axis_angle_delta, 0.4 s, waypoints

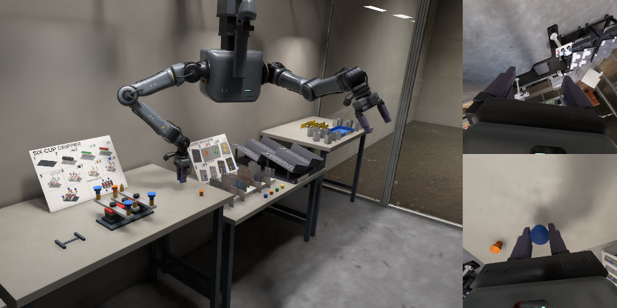R 98 -301 908, 1 0 -100, -97 -26 -1, 34. L 807 307 1357, 43 37 -83, -9 93 36, 94. Base. Camera 1877 -743 1658, -88 36 -31, 36 93 5

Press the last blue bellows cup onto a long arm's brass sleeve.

right position: 3.1 -8.3 2.9; gripper: 3.2
left position: 0.0 0.0 0.0
base: 0.0 0.0 0.0
